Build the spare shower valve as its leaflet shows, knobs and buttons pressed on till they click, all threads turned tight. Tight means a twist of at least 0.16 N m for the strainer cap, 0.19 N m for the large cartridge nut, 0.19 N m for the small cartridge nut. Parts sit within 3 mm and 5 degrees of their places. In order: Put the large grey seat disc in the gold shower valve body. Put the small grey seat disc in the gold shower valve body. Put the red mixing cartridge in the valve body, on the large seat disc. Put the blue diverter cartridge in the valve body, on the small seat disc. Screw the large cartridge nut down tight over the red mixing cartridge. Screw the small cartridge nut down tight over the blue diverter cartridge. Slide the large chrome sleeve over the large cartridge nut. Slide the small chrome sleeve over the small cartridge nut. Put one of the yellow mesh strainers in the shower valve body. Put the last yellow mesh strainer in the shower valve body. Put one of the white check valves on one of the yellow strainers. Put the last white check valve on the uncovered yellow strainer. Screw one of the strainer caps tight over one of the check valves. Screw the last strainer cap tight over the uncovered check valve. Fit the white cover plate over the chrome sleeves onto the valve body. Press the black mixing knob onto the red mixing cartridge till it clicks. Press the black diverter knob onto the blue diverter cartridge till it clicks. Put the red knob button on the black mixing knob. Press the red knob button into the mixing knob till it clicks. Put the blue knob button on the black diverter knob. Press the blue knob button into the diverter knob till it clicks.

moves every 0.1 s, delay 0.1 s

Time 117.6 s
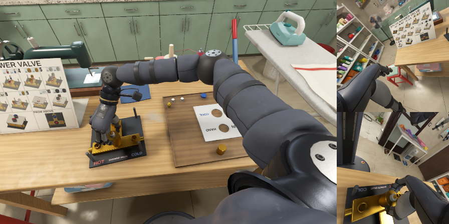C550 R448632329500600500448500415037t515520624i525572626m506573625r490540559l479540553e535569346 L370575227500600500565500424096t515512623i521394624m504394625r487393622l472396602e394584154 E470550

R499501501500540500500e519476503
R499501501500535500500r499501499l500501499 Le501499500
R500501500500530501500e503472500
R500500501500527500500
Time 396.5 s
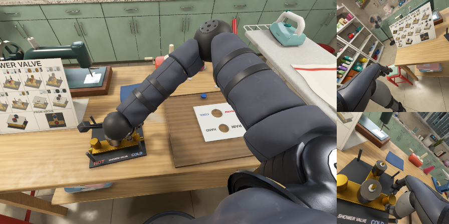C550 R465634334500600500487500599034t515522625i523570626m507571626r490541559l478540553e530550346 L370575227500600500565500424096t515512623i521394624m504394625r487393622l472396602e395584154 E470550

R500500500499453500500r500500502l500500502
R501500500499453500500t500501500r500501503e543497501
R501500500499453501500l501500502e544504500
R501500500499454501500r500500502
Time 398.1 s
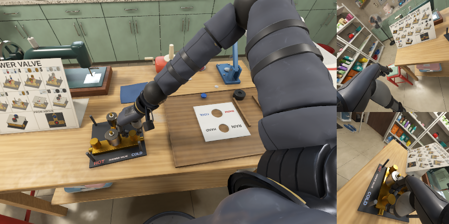C550 R465634333500600500400500498027t515524625i523566626m506566626r490540566l479539559e547531344 L370575227500600500565500424096t515512623i521394624m504394625r487393622l472396602e395584154 E470550

R500500500500504500500t500501499i500496500m500498499e510512503
R500501500500505500500t502518496i499494498m499493497r500500499l500500499e514517504
R501501500500512500500t503532489i498488495m499488494r500500497l500500497
R501500500500521500500t505540484i498484493m499483492
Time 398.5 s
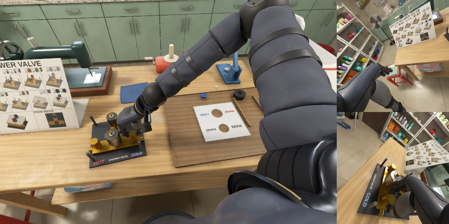C550 R465634333500600500400500504024t514524625i524562626m506563625r490540565l479539559e552537346 L370575227500600500565499424096t515512623i521394624m504394625r487393622l472396602e395584154 E470550

R500500500500531500500r500500497l501501497
R499500500500540500500i497483494r500500497e498530504
R499500500500546500500l501501498
R499500500501547500500r500500497l500500498e470519503
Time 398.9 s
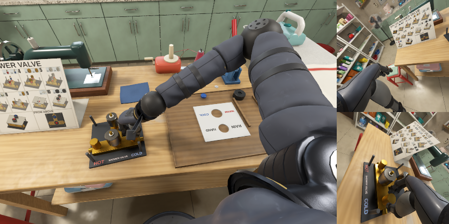C550 R465635333500600500412501547021t514527624i525562625m506563625r490540561l479540555e556552347 L370575227500600500565500424096t515512623i521394624m504394625r487393622l472396602e395584153 E470550

R499500500501547500500e460514501
R499500501500547500500i497482493r500501497l500500498
R499500500500547499500e454509496
R499500500500547499500
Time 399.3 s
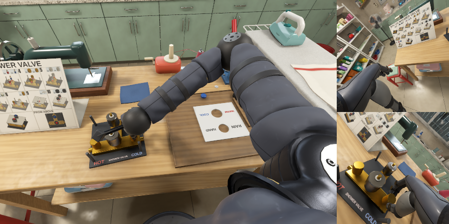C550 R465634334499600500463500593021t514527624i524562625m506563625r490540558l479540553e542560348 L370575227500600500565500424096t515512623i521394624m504394625r487393622l472396602e395584154 E470550

R499500500500547499500r500501499l500501499e461513492
R499500500500547499500e463506491
R499500500500547499500e462489490
R499500500500547499500t507537484r500501499e467488490
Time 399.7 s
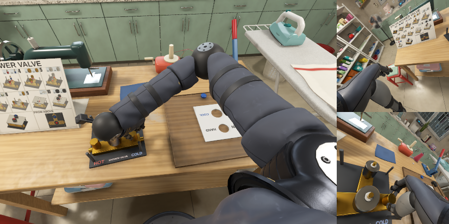C550 R465634334499600500533500594021t513527624i524562625m506563625r490542557l478541552e525564345 L370575227500600500565500424096t515512623i521394624m504394625r487393622l472396602e395584154 E470550

R499500500500535499500
R499499500500516500500
hold
hold
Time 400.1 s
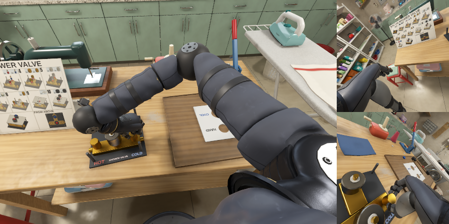C550 R466635334500600501574500568021t513527624i524562625m506564625r490543556l478541551e517562342 L370576227500600500565500424096t515512623i521394624m504394625r487393622l472396602e395584154 E470550

R499499500499499500500t508535486i497483493
R499499500499494500500t504517495i499492497m500491496
R499499500500488500500t499500500i501500500m500500501
R498498500500481500500t499498500i500501500m500502500
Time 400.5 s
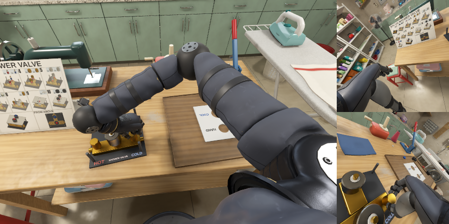C550 R466635334500600500571500570022t514527624i524563625m506564625r490543556l478541551e517562342 L370575227500600500565500424096t515512623i521394624m504394625r487393622l472396602e395584153 E470550

R498499500500473500500t499498500i499502500m500503500e509486504
R499500500500464500500t500497500i499503500m500503499
R500500500500457500500t500496500i500505500m500504499r500499502l500499501
R501500499500454500500t501498500i500505500r500499504l501497503e527483507
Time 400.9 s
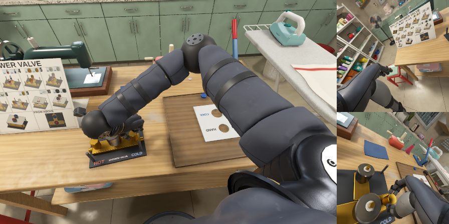C550 R465634334500600500539500592028t513524624i523566625m506568626r490543556l478541551e521557344 L370575227500600500565499424096t515512623i521394624m504394625r487393622l472396602e395584154 E470550

R501500499500453500500t501500500r500497505l501498505
R501500500499453500500t501501500r500499506l500500504e537482506
R501500500499453500500t501501500l500500503
R500500499500453501500r500501503e539485502
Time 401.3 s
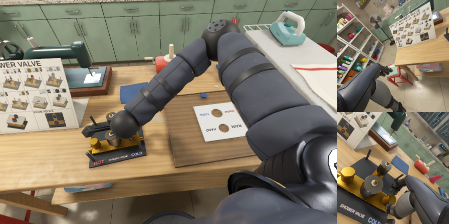C550 R465634334500600500478500598034t514522624i523570625m506571625r490540561l479539555e534549347 L370575227500600500565500424096t515512623i521394624m504394625r487393622l472396602e395584154 E470550

R501500499499454501500r500500502l501499502e540493500
R501500500499454500500r500500502l500500502
R501500501500454500500
R500500500499455501500
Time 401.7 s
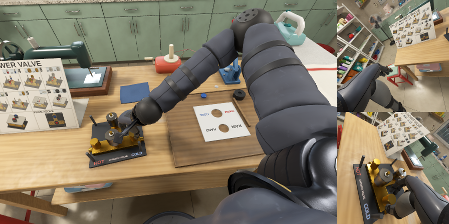C550 R465634333501600500415501553033t515523624i523571625m506571625r490540565l479539559e550545347 L370575227500600500565500424096t515512623i521394624m504394625r487393622l472396602e395584154 E470550

R500500500498458501500
R499498502499472501500e473462489
R498497503500489501500
hold
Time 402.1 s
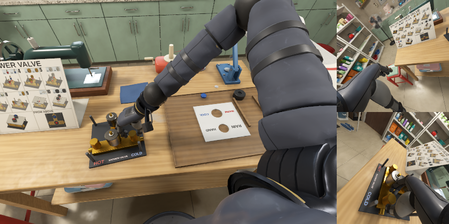C550 R466634333500600500400500497033t515523624i523571625m506571625r490541566l478539559e546530344 L370575227500600500565500424096t515512623i521394624m504394625r487393622l472396602e395584154 E470550

hold
hold
hold
R500501500500502500500t500505500i500495500m500495500
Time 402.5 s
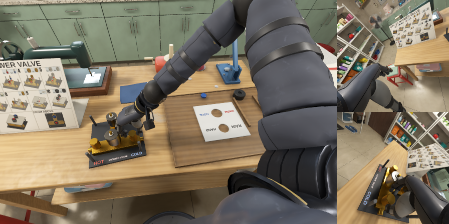C550 R465634333500600500400500495033t515523624i523571625m506571625r490541566l478539559e544529343 L370575227500600500565500424096t515512623i521394624m504394625r487393622l472396602e394584154 E470550

R500502500500504500500
R501501501500504500500t500501500i500495500m500495500
R500500501500503500500t500499500i500495500m500495500
R499500500500504500500i500495500m501495500e511514504
